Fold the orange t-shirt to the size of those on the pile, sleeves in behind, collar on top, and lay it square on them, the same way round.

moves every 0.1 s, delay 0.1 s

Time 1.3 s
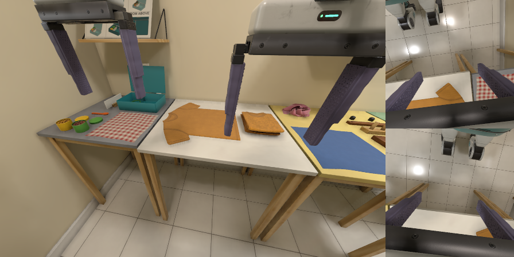C533 R530534293500600500402500518128e588479246 L451523318500600500402500518128e403479265 E510534

hold
E495510
E484535
E472564
E464582
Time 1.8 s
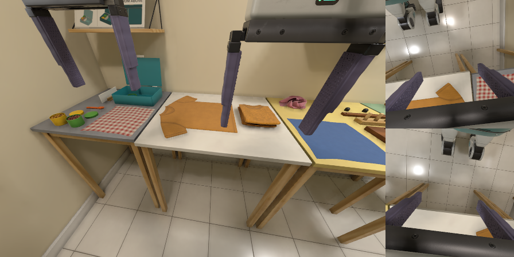C538 R528531295500600500401500514128e587477250 L448521317500600500401500514128e401477263 E508539

E465579
E476554
hold
hold
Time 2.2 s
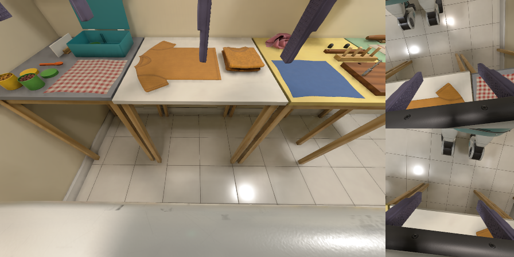C556 R518524303500600500400500501128e583470267 L436514314500600500400500501128e397470254 E501556

hold
hold
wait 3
B505500500
B514500500
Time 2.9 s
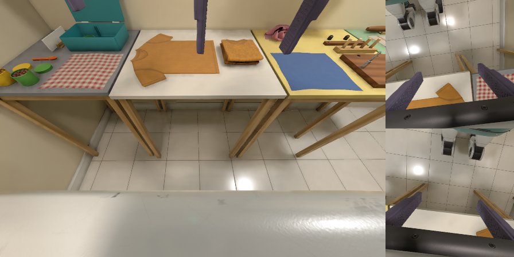C557 R517524304500600500400500500128e583470268 L435514314500600500400500500128e397469253 E500557

B525500500
B536500501
B545500501
B552500500
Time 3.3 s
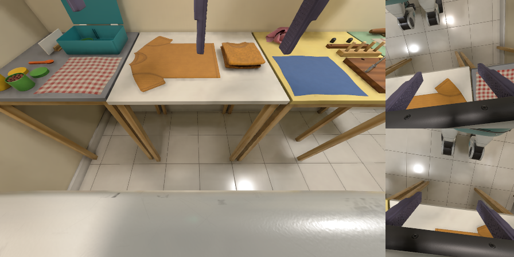C557 R517524304500600500400500500128e583470269 L435514314500600500400500500128e397469254 E500557

B558500500
B562500501
B564500501
B564500501
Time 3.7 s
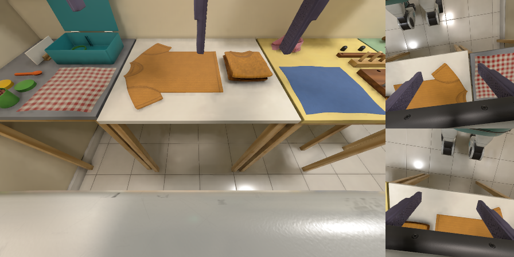C557 R517524304500600500400500500128e583470268 L435514314500600500400500500128e397469253 E500557

B563500501
B560500501
B555500500
B548500500
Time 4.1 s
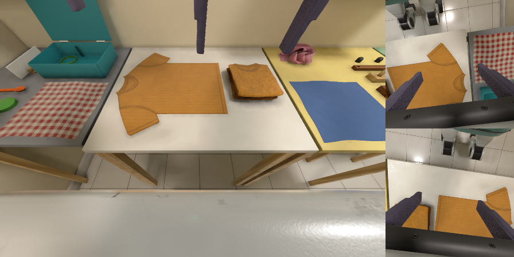C557 R517524304500600500400500500128e583470268 L435514314500600500400500500128e397469253 E500557

B540500501
B531500501
B521500500
B510500500
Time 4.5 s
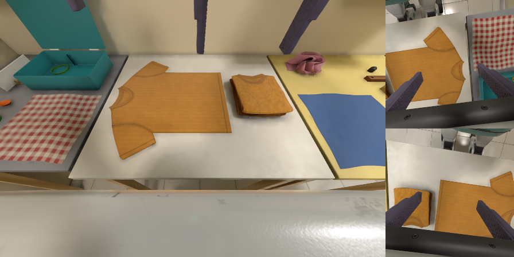C557 R517524304500600500400500500128e583470268 L435514314500600500400500500128e397469253 E500557

hold
hold
hold
hold
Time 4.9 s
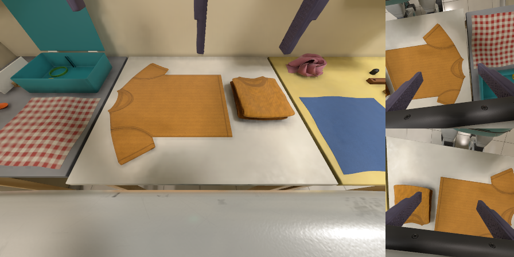C557 R517524304500600500400500500128e583470269 L435514314500600500400500500128e397469254 E500557

hold
hold
R500501501500501500500 L500501501500499500500
R500503503500502500496 L500504503500498500496e497504504
R501506506500505500500 L499507505500495500500e496506507
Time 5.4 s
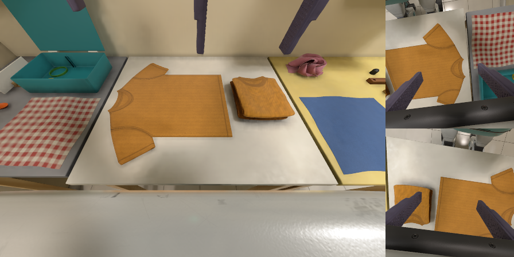C557 R517524304500600500400500500128e583470268 L435514314500600500400500499128e397469253 E500557

R501509509500507500491 L498510507500493500491e496507508
R502511512500509500500 L499513510500491500500e496508510
R502514515500511500493 L499517513500489500493e496510512
R502517518500514500500 L498520515500486500500
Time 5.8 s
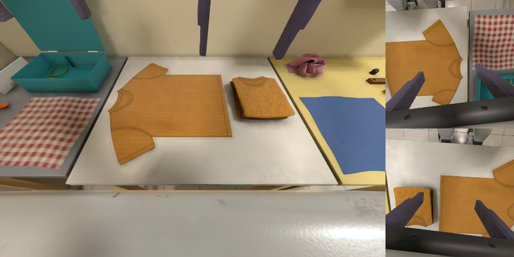C557 R518528308500600500401500511119e582471270 L435518317500600500401500489119e395472257 E500557

R502519521500516500493 L497523517500484500493
R503521522500517500500 L497524518500483500500
R503522523500518500493 L498526519500483500493e498512514
R503522523501518500500 L498526520501483500500e498513515
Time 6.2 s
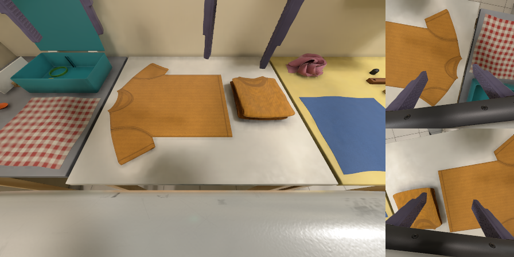C557 R519536316500600500406500534105e580473274 L433528325500600499406500466105e395476262 E500557

R503522524501518500492 L497526520501482500492
R503521523500518500500 L497525519500482500500e500512514
R503521523500517500493 L497526519500483499493e499514515
R503522523501517500500 L497526520501483500500e500514514
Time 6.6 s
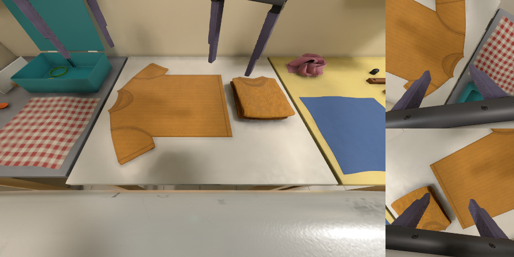C557 R520546327500600500419500559090e577477278 L432540333500600499419499441090e395481269 E500557

R503522523501518500492 L497526519501482500492e500516515
R503522523500518500500 L498525519500482500500e502515515
R502522523500518500493 L497526520500482500493
R503521524501518500500e494516513 L497526520501483500500e504515514
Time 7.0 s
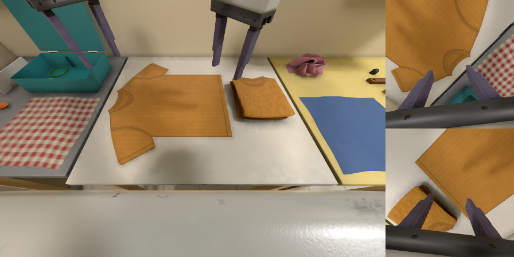C557 R522556337500600499438501579075e573481284 L431552342500600499438500421075e396488276 E500557

R504521523501517500493e497521515 L497525519501483500493e503517514
R503522523501518500500e495520515 L498525519500482500500
R503522523501518500493 L497526519500482500493
R503521523500517500500e492521513 L497526519501483500500
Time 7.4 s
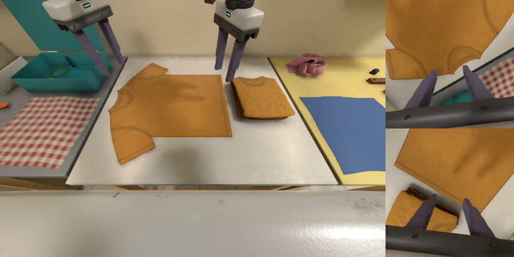C557 R523566348500600500463500593061e570489290 L430563351500600499462499407061e398494283 E500557

R502520522500516500495e492522512 L497524518501484500495
R502518519501514500500e492517509 L498520516501486500500e507515511
R502515516501512500497 L498517513500488500497
R502511512500510500500 L499514510500490500500
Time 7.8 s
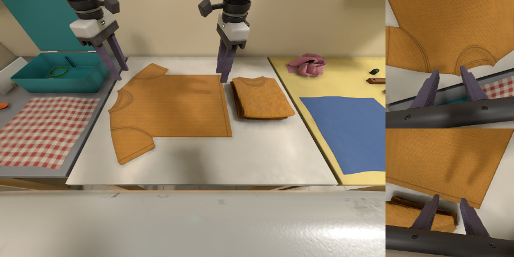C557 R524575357500600500487500599049e566498296 L428574358500600500486500401049e402501288 E500557

R501509509500508500500 L499511508501493500500
R501506507501505500500 L499507506501495500500
R501504504501503500500 L499504503500497500500
R501501502 L500502502
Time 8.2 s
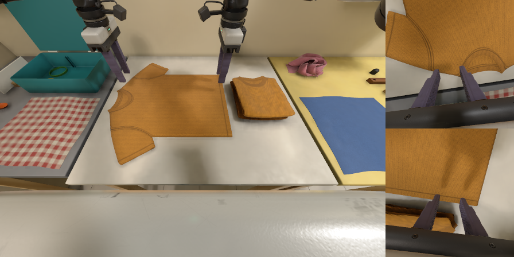C557 R525579362500600500499500600046e563502298 L428579362500600500498500400046e405504291 E500557

R500500501
hold
hold
R500505500 L500504500
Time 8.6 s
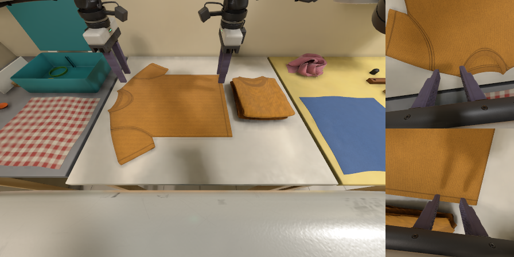C557 R525579362500600500501500600046e563503298 L428579363500600500499500400046e405505291 E500557

R500510500 L500510499
R500513500 L500514500
R500513500 L500514500
R500513500 L500512500
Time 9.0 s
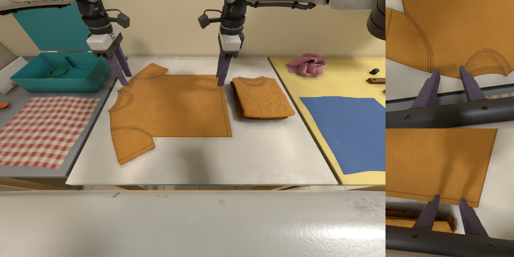C557 R525584362500600500501500600046e563504298 L428584363500600500499500400046e405506292 E500557

R500511500 L500510500
R500508500 L500508500
R500506500 L500506500
R500504500 L500505500
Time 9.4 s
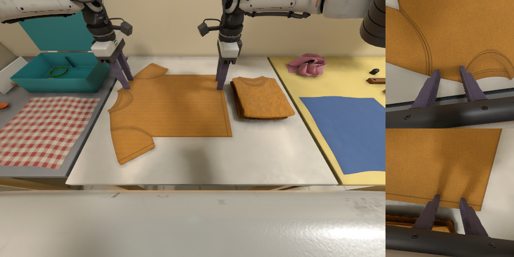C557 R525588362500600500501500600046e564506299 L428588363500600500499500400046e404508292 E500557

R500503500500500500497 L500504500
R500503500 L500503500500500500497
R500504500 L500503500500500500496
L500503500500500500509
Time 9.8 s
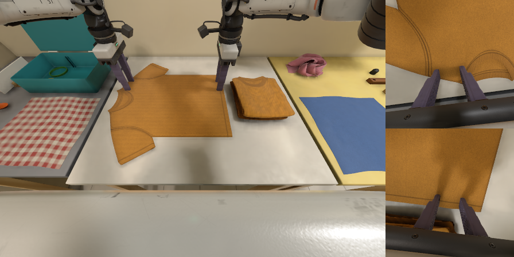C557 R525589362500600500501500600043e564507299 L428589363500600500499500400046e404509293 E500557

hold
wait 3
R500504500500500500503
hold
hold
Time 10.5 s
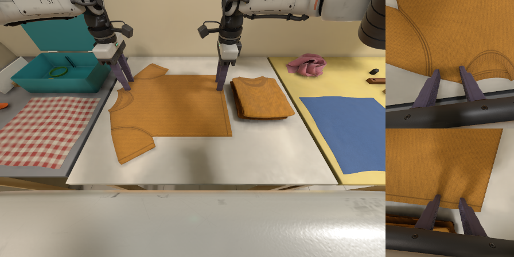C557 R525589362500600501501499600043e564507300 L428589363500600500499500400045e404509293 E500557

R500503500500500500494 L500502500500500500492
R500503500500500500490 L500502500500500500490
hold
hold
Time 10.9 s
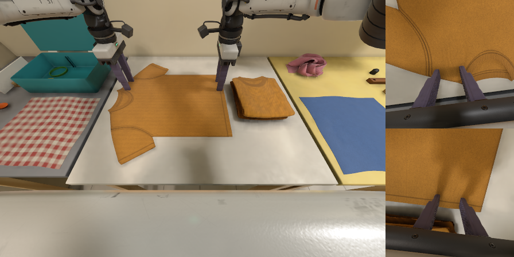C557 R525589362500600501501499600046e564507299 L428589363500600500499500400037e404509293 E500557

L500502501500500500497
R500503500499500500497
hold
hold
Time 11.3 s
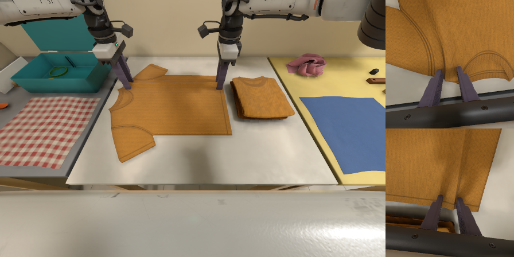C557 R525589362500600500501500600032e564507300 L428589363500600500499500400032e404509293 E500557

hold
R500503501500500500494 L500502501500500500494
hold
R500503500 L500502500
hold
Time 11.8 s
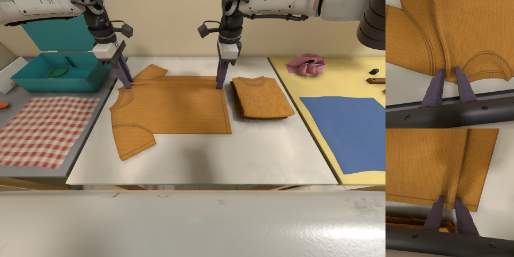C557 R525589362500600500501500600026e563507300 L428589363500600500499500400026e404509293 E500557

R500503500500500500495 L500502500500500500494
hold
hold
hold
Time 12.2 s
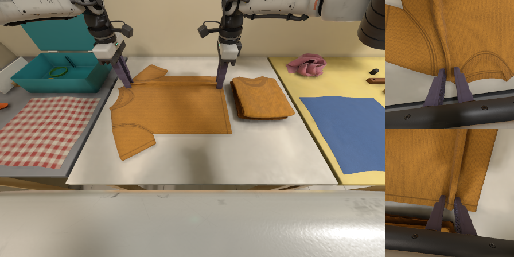C557 R525589362500600500501500600021e564507300 L428589363500600500499500400021e404509293 E500557

R500503500500500500493 L500502501500500500495
hold
hold
hold
R500503500499500500495 L500502500500500500494
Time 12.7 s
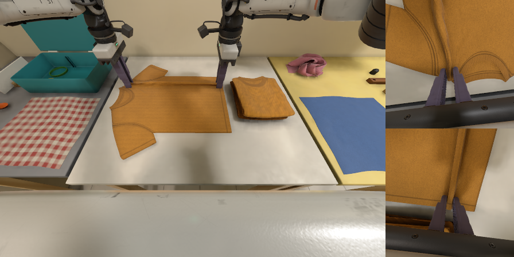C557 R525589362500600501501499600015e564507299 L428589363500600500499500400016e404509293 E500557

hold
hold
hold
R500503500500500500497 L499502501500500500497
hold
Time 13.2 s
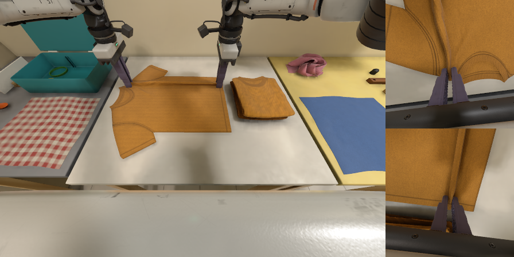C557 R525589362500600500501500600010e563507300 L428589363500600500500500400010e404509292 E500557

L500502500500500500503
hold
L500502500500500500495
hold
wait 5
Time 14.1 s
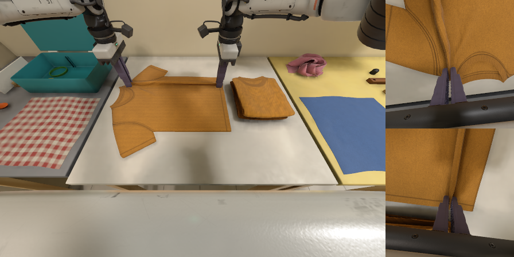C557 R525589362500600500501500600006e564507300 L428589363501600500500500400006e404509292 E500557

hold
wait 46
R500502500 L499501501
R500500500 L499500501
R500498500501500500500 L500497501501500501500
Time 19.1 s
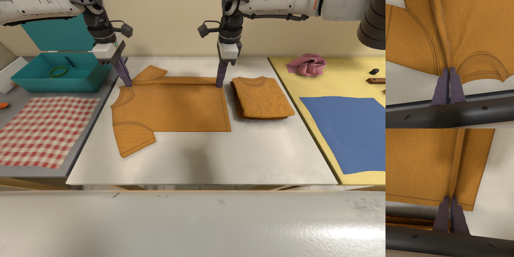C557 R525589362500600500501500600006e563507299 L428589363501600500500500400004e404509292 E500557

R501495500 L500494501
R501491501502500500500 L499490501502500500500
R500488501502499500495 L499488501502500499500
R500485501503500500500 L499486501503500500500
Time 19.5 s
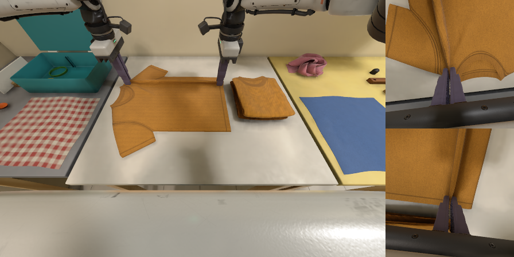C557 R525586362500600503501497600005e565505299 L428586363500600503500503400004e403507291 E500557

R500484502503500500500 L500484502503500500500
R501483502503500500500 L500483503503500500500
R501481503504500499500 L500482503504500500500
R500481505507500500500 L500481504507500500500
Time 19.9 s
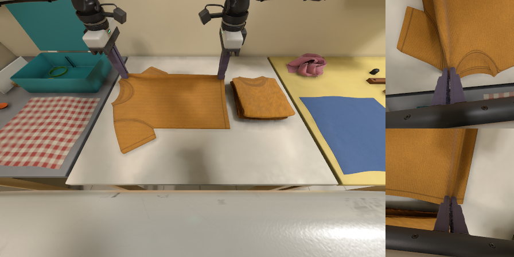C557 R525578363500600507501493600003e566501297 L428578364500600507500507400004e402504289 E500557

R500480506510500500500 L500480506510500500500
R500480507511500500500 L500480507511500500500
R500480508511500500500 L500480508512500500500
R500481510511500500500 L500481510512500500500
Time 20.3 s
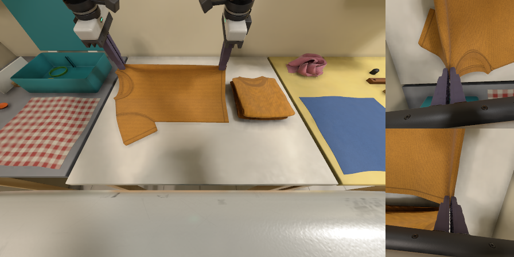C557 R525570366500597522501478597003e570493293 L428569367500597522500522403004e397499284 E500557

R501481511512500500500e509489492 L500480510511500500500
R501480511512500500500e511493493 L500480511511500500500
R500479512512500500500e508493494 L500480512511500500500
R500479513511500500500 L499479513511500500500
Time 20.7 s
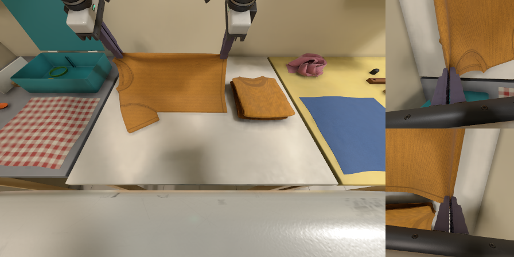C557 R525561371500592539501461592003e574488289 L428560372500592539500539408004e393495279 E500557

R500479514511500500500 L500479514512501500500
R500480514511500499500 L500480514512500500500
R500479515512500499500 L500479515512500500500
R500479516512500500500 L500478516512500500500
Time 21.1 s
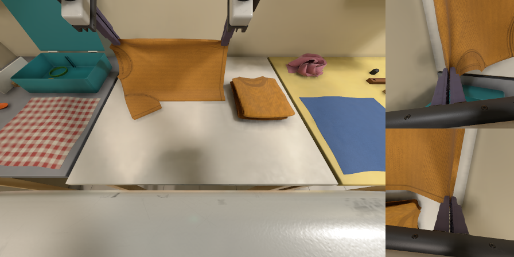C557 R525551377501584554500446584003e575485286 L428551378500584555499555416004e391493276 E500557

R501479516512500500500 L500479516511500499500
R501480516511500500500e504501499 L500480516511500500500
R500481516510500500500e504503501 L500481516510500500500
R501483515509500500500 L500483514509500500500
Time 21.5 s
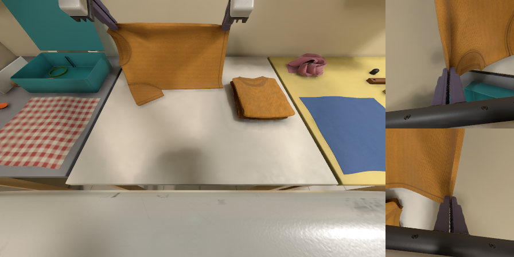C557 R525542384500574568500432574003e576483284 L428542385501574568499568427004e390492274 E500557

R500486512508500500500 L500486512508500500500
R500489509506500500500 L500489509506500500500
R500491507505500500500 L500491508505500500500e502496499
R500493505 L500494506504500500500
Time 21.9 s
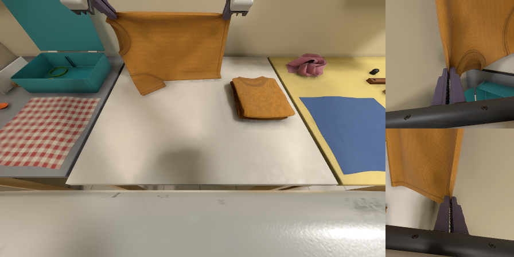C557 R525536389500566575500425566003e576483284 L428536390501566575500575434004e390492274 E500557

R500496503502500500500 L500497503
L500499501
hold
L500499500
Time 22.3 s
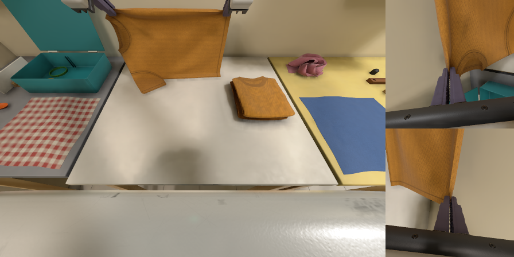C557 R525535390500564577500423564003e576482284 L428535391501564577500577436004e390491274 E500557

R500500500
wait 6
R500496500e499496500 L500496500e500496500
R500490500e499489500 L500490500e500490500
R500483500e499483500 L499483500e500484500
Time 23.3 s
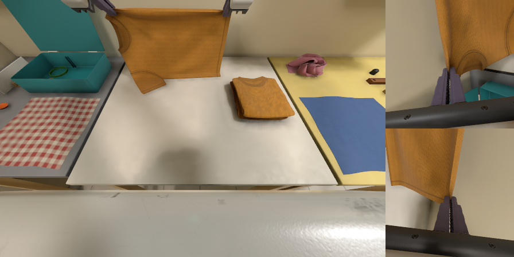C557 R525535390500564577500423564003e576482284 L428535391501564577500577436004e390491274 E500557

R500478500e499480500 L499478500e500480500
R501474500e500479499 L500474500e500478499
R501476500e500479500 L500476500e500479500
R500479500e500479500 L500478500e500480500
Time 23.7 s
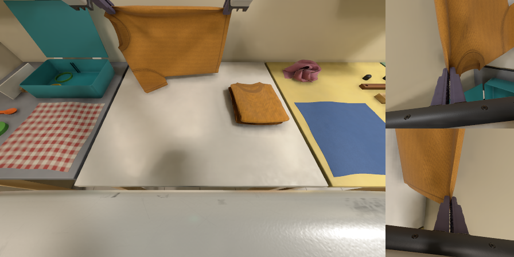C557 R525534390500564577500423564003e576482284 L428533391501564577500577436004e391491274 E500557

R500480500e499480500 L499480500e500480500
R500481500e499481500 L499482500e500481500
R500481500e500481501 L500482500e500481500
R500481500e500481501 L500481500e500480500
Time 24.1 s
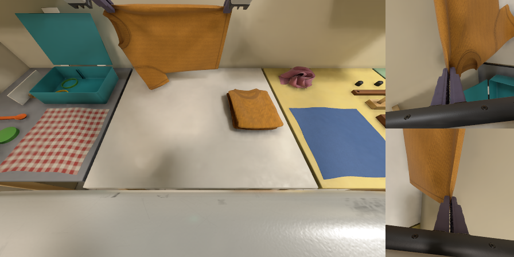C557 R525533390500564577500423564003e576482284 L428533391501564577500577436004e391490274 E500557

R500481500e500481500 L500481500e500481500
R500482500e500481500 L500481500e500482500
R500481500e500481500 L500481500e500481500
R500481500e500481500 L500481500e500481500
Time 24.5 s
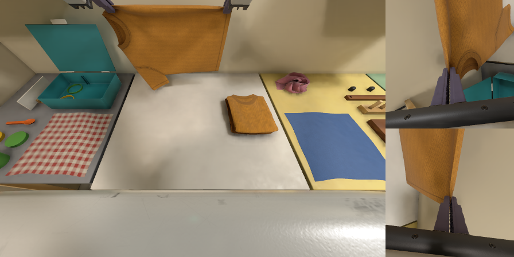C557 R525533390500564577500423564003e576482284 L428533391501564577500577436004e391491274 E500557

R501481500e500481500 L500481500e500481500
R501483500e500481501 L500483500e499482500
R500488500e500482501 L500488500e499483500
R500495500e499490501 L500495500
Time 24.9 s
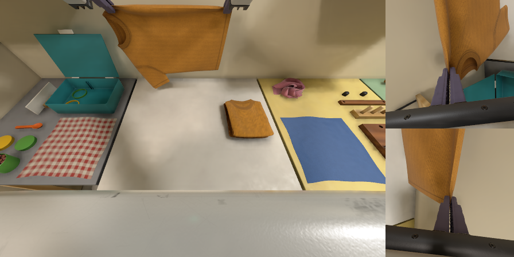C557 R525534390500564577500423564003e576482284 L428534391501564577500577436004e390491274 E500557

hold
hold
hold
hold
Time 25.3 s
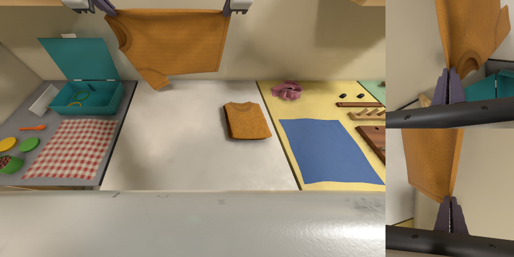C557 R525535390500564577500423564003e576482284 L428535391501564576500576436004e390491274 E500557

hold
hold
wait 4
R500501502 L500500502
R500502505 L500502505
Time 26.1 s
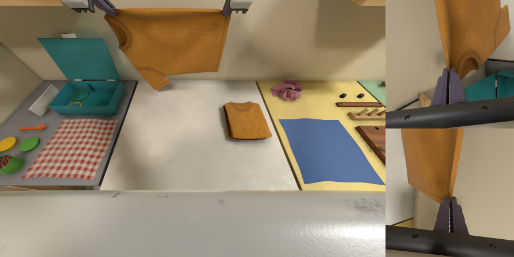C557 R525535390500564577500423564003e576482284 L428535391501564577500577436004e390491274 E500557

R500505508 L500505508
R500507511 L499507511
R500509513 L499509513
R500511514 L500511514
